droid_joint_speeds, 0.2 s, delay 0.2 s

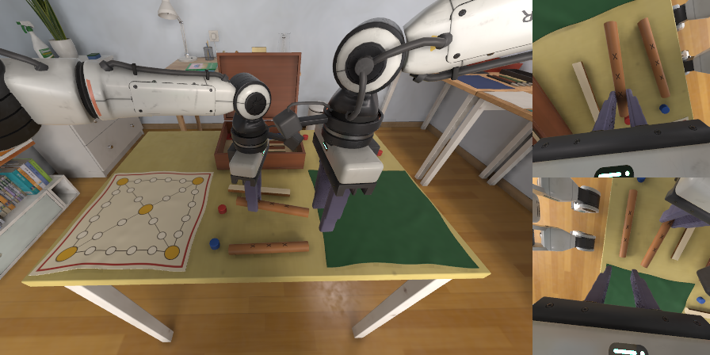R joints 138 24 -126 110 -51 69 -29, 390 -107 127, 0 -1 -100, 100 6 0, 42. L joints 106 13 -107 82 108 -80 -36, 485 29 52, 0 0 -100, -98 21 0, 22. Torso joints 214. Base. Head 0 42. Camera 154 0 430, 74 0 -67, 0 -100 0

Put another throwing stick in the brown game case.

[-0.19, -0.30, -0.01, -0.07, -0.08, -0.23, 0.20, 0.67, 0.12, 0.04, 0.02, -0.31, 0.10, -0.16, -0.09, 1.00, -0.008, 0.000, 0.000, 0.00, 0.00, 0.00]
